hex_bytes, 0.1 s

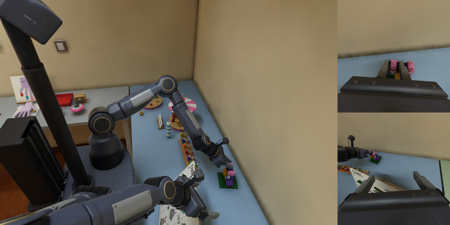R 113 649 374, 64 71 30, 42 0 -91, 110. L 308 876 698, 72 70 -3, -4 0 -100, 28. Base. Camera 987, -1 61 79, 100 1 0

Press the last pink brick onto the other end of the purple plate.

8008008008008008000008837F7786800800800BDE800800800
